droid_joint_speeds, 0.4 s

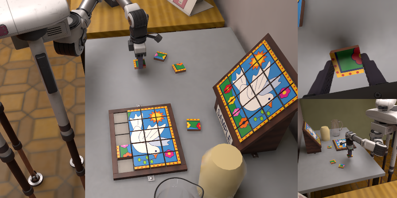R joints -53 103 75 142 71 90 -73, 510 -100 65, 1 1 -100, -29 -96 -1, 50. Torso joints 617. Base. Camera 89 -1083 960, 29 62 -73, 90 -43 -1

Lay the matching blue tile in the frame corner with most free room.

[0.83, 0.24, 0.06, 0.04, -0.12, -0.24, -0.82, 0.58, 0.000, 0.000, 0.000, 0.000]
